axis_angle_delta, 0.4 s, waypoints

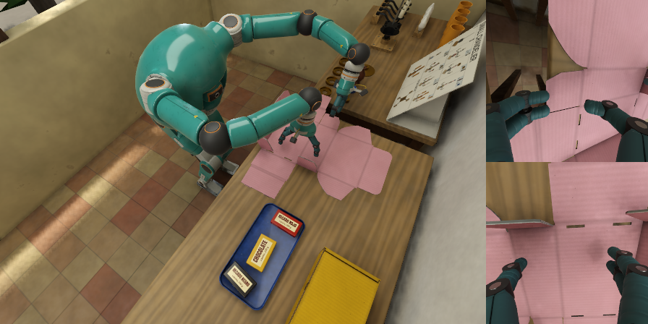R 574 -61 40, 0 0 -100, -100 -1 0, 122, tips 0 -70 145, 12 69 147, -12 69 147. L 630 160 35, 0 -40 -92, 1 -92 40, 46, tips 0 32 130, 12 -31 130, -12 -31 131. Base. Camera 715 -604 785, -32 43 -84, 85 52 -6

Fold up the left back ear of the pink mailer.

right position: 0.0 -0.1 -3.0; rotation: 0.40 -0.05 -0.91 0.1; gripper: 12.2; thumb: 0.0 0.0 0.0; index: 0.0 0.0 0.0; middle: 0.0 0.0 0.0
left position: -0.1 0.9 -3.0; rotation: -1.00 0.06 0.02 3.0; gripper: 4.6; thumb: 0.0 0.0 0.0; index: 0.0 -0.1 0.0; middle: 0.0 0.0 0.0
base: 0.0 0.0 0.0
